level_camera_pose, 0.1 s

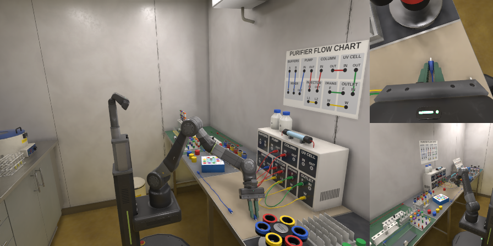R 296 667 889, 1 87 -50, -100 0 -3, 13. Base. Camera 683, -1 23 97, 100 4 0
R574667472501587450400500497013 B500500500

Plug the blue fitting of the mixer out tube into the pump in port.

R574664472501587450400500497000
